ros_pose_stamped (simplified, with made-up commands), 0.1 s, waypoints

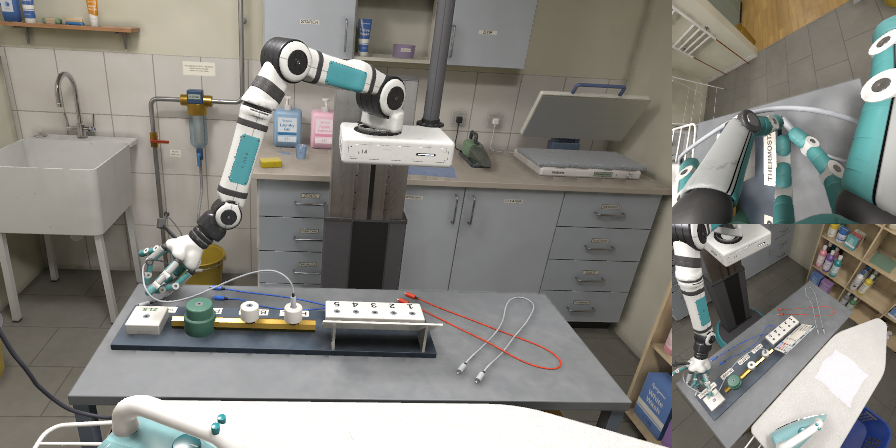R 464 -578 56, 33 -69 -65, -21 62 -76, 12, tips 0 -15 147, 113 -36 129, 8 11 147, -9 11 147, -112 -37 129. Base. Camera 1527 -186 706, -91 5 -40, 3 100 6
pose: {position: {x: 0.4636, y: -0.5778, z: 0.0558}, orientation: {x: -0.166, y: 0.893, z: -0.404, w: 0.109}}
gripper: {position: 0.0124}
thumb: {thumb_x: 0.0000, thumb_y: -0.0147, thumb_z: 0.1467}
index: {index_x: 0.1126, index_y: -0.0363, index_z: 0.1289}
middle: {middle_x: 0.0083, middle_y: 0.0111, middle_z: 0.1467}
ring: {ring_x: -0.0088, ring_y: 0.0110, ring_z: 0.1467}
little: {little_x: -0.1124, little_y: -0.0366, little_z: 0.1291}
base: {forward: 0.0000, left: 0.0000, turn_left: 0.000}

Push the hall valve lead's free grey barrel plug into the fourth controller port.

pose: {position: {x: 0.4603, y: -0.5709, z: 0.0524}, orientation: {x: -0.171, y: 0.891, z: -0.407, w: 0.107}}
gripper: {position: 0.0257}
thumb: {thumb_x: 0.0000, thumb_y: -0.0207, thumb_z: 0.1463}
index: {index_x: 0.1127, index_y: -0.0360, index_z: 0.1294}
middle: {middle_x: 0.0124, middle_y: 0.0171, middle_z: 0.1465}
ring: {ring_x: -0.0128, ring_y: 0.0166, ring_z: 0.1466}
little: {little_x: -0.1126, little_y: -0.0362, little_z: 0.1290}
base: {forward: -0.0005, left: -0.0002, turn_left: 0.000}
